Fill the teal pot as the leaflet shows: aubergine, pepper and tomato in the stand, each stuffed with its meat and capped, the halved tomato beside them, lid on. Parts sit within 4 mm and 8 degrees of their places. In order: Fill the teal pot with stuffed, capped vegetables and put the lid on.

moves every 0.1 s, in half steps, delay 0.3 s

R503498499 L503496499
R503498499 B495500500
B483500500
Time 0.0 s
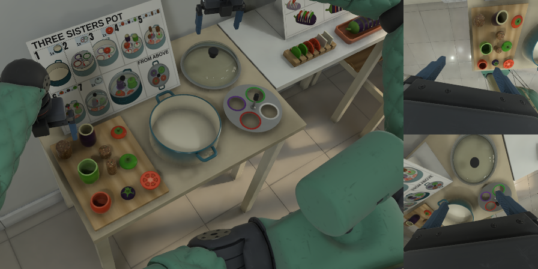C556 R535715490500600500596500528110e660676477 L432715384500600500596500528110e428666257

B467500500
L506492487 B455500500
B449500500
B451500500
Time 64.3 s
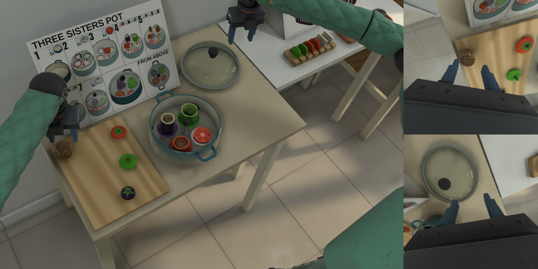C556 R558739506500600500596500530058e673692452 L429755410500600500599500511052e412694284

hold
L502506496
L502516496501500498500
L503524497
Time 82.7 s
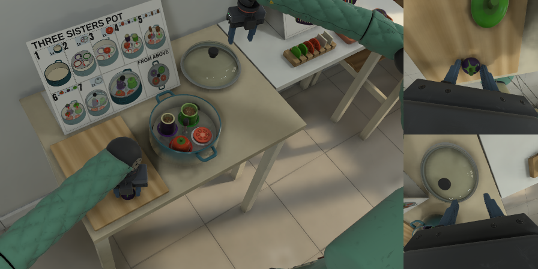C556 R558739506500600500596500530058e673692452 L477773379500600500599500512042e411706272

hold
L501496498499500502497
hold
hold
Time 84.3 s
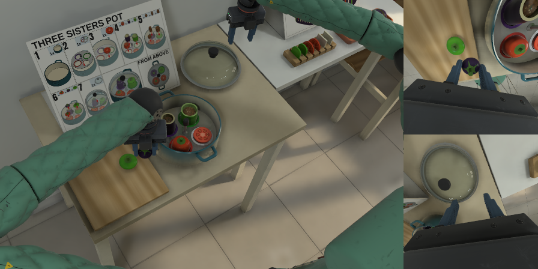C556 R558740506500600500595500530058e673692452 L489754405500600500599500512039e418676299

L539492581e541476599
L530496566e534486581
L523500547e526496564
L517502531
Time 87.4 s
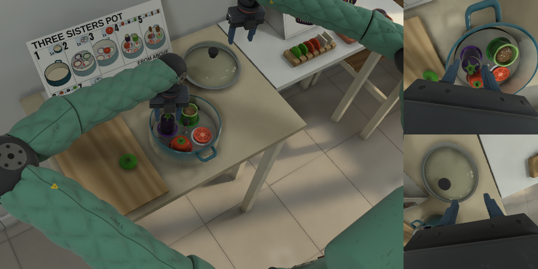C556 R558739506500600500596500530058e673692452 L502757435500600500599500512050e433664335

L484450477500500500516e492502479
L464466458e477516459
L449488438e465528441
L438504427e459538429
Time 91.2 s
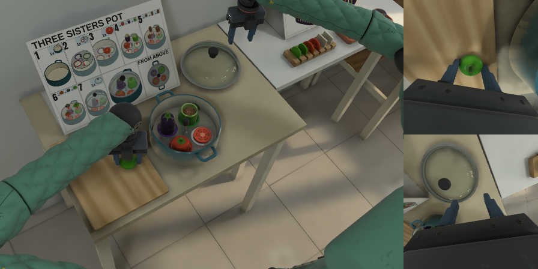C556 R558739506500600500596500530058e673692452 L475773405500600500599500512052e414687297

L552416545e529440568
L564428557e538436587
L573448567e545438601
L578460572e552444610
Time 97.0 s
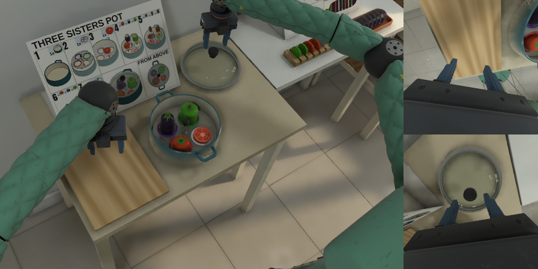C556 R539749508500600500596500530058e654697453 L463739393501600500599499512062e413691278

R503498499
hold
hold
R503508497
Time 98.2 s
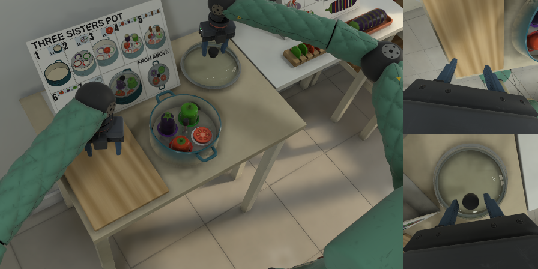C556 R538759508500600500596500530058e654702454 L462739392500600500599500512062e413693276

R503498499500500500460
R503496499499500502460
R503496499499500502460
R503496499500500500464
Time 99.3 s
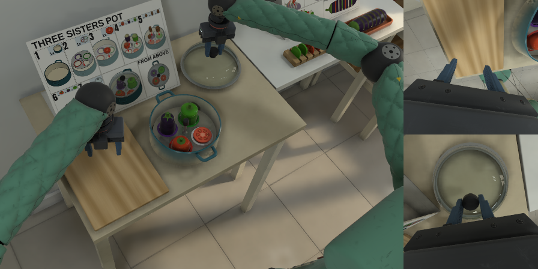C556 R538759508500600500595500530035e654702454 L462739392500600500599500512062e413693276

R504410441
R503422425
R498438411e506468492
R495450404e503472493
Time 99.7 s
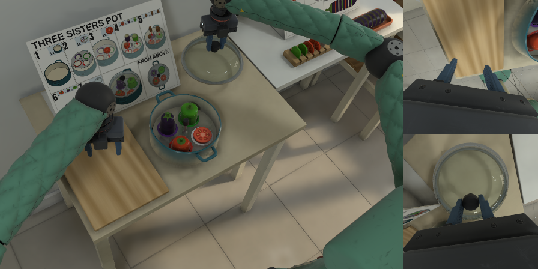C556 R538747504500600500596500530035e656696453 L462739392500600500599500512062e413693276

R490462399e496480494
R485470397e489484495
R478478396e480488496
R473482398e471488496
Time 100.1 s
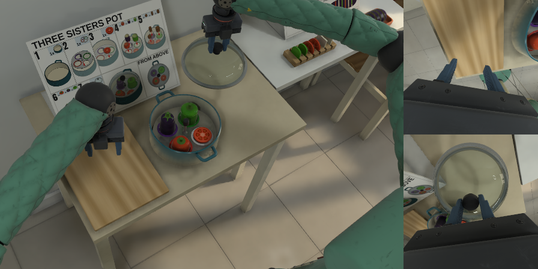C556 R538734487500600500596500530035e660688451 L462739392500600500599500512062e413693276

R468486398e462490496
R462486402e456492496
R458488403e446490494
R455490410e442490492
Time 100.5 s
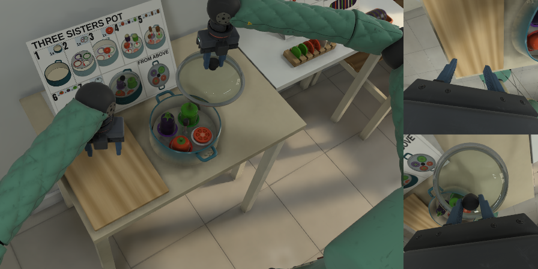C556 R533730465500600500596500530035e659683450 L462739392500600500599500512062e413693276

R457490420e442492492
R463494435e448500494
R472496450e456502496
R482498468e464506497
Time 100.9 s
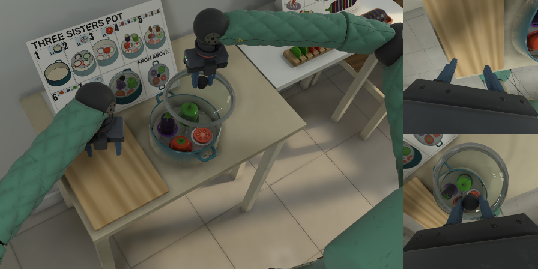C556 R524729445500600500596500530035e650679448 L462739392500600500599500512062e413693276

R490500483e475506498
R496500489
hold
R502494496
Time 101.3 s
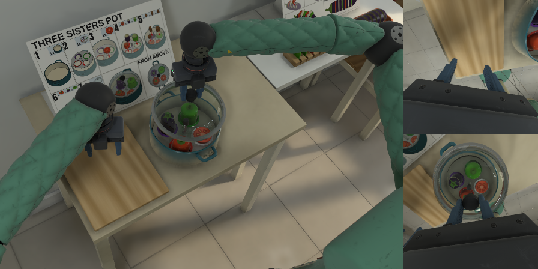C556 R517729434500600500596500530035e643678447 L462739392500600500599500511062e413693276

hold
hold
hold
R503508499
R503522499502500501500
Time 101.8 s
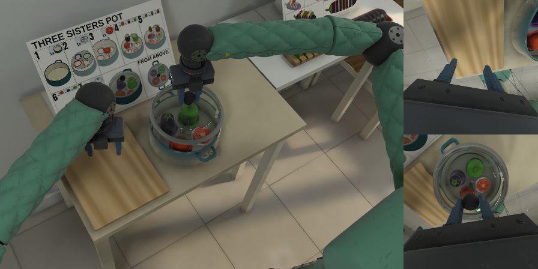C556 R516730433500600500595500530035e642678447 L462739392500600500599500512062e413693276

R503534499
R503536499
R503530497
R503520497
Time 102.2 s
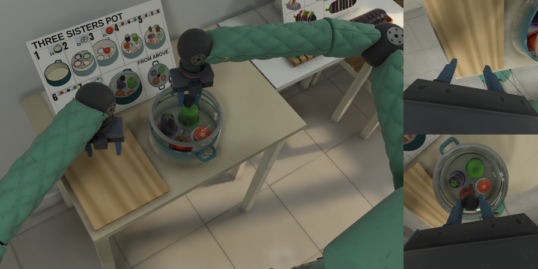C556 R516734433500600500596500530035e642679447 L462739392500600500599500512062e413693276

R503512497
R503508499
hold
hold
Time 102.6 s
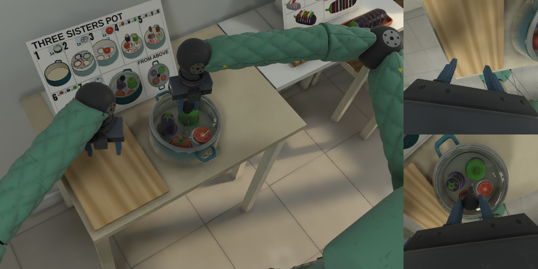C556 R516741433500600500595500530035e642683449 L462739392500600500599500512062e413693276

hold
R503494499
hold
hold
hold
R503498499500500500517
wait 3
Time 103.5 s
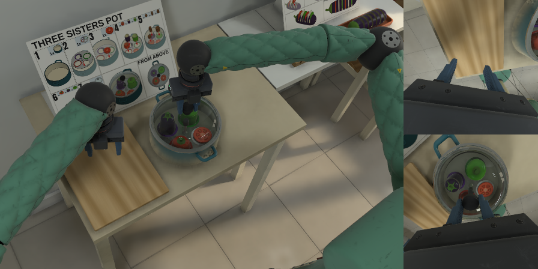C556 R516742433500600500595500530035e642684449 L462739392500600500599500512062e413693276

hold
hold
R503478497
R507456494
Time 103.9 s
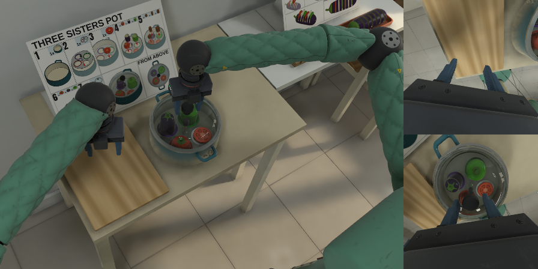C556 R516742433500600500595500530052e642684449 L462739392500600500599500512062e413693276

R521432492
R539418491
R551418490e535466491
R551434490e534472493
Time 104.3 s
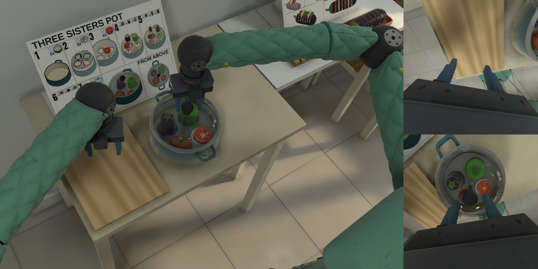C556 R517736432500600500595500530052e642682448 L462739392500600500599500512062e413693276

R542450490
R529466493
R519480496
R512486497
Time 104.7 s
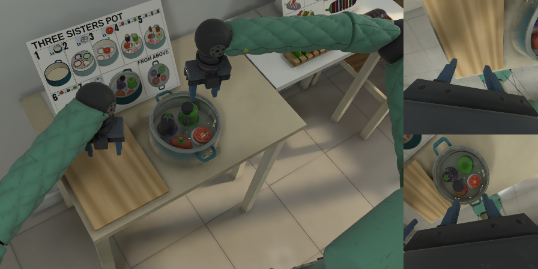C556 R526721430499600501595500530052e651675446 L462739392500600500599500512062e413693276

R506492496
hold
hold
hold
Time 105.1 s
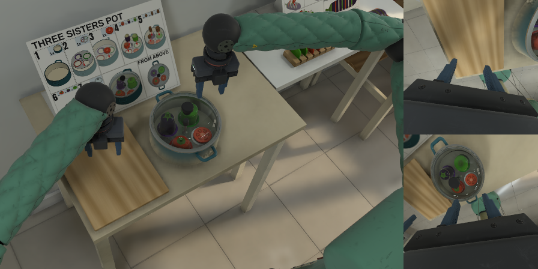C556 R530717430500600500595500530052e655673446 L462739392500600500599500512062e413693276

hold
hold
hold
hold
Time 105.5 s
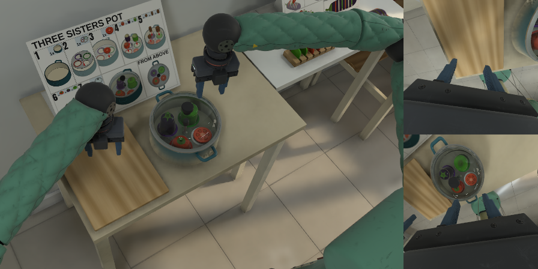C556 R530717430500600500595500530052e655672446 L462739392500600500599500512062e413693276

hold
hold
hold
hold
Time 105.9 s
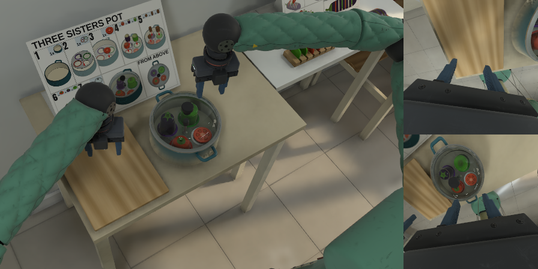C556 R530717430500600500595500530052e655672446 L462739392500600500599500512062e413693276

done
